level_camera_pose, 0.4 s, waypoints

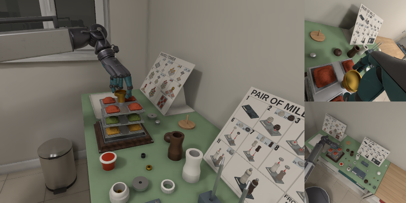R -111 262 686, -2 100 -1, 82 1 -57, 61, tips 15 9 122, 23 85 123, 6 86 123, -9 31 78, -18 32 69. Base. Camera 452, 2 40 92, 100 -4 0
R472565422498600499582501443061t500500500i500500500m500500500r500500500l500500500 B500500500

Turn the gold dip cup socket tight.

R472565422499600499596502528062l500500502 B500500499
